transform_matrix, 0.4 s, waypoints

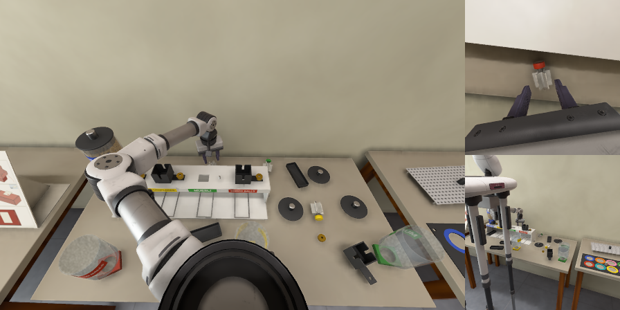R 787 105 92, 0 0 -100, -33 94 0, 48. Base. Head 1 49. Camera 248 1 734, 66 1 -75, 1 -100 0
matrix: -0.944 -0.330 0.004 0.787 -0.330 0.944 -0.002 0.105 -0.003 -0.004 -1.000 0.092; gripper: 0.048
base: 0.000 0.000 0.000
head: 0.009 0.848

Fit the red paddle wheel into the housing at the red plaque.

matrix: -0.947 -0.322 0.010 0.789 -0.322 0.947 -0.011 0.104 -0.006 -0.014 -1.000 0.038
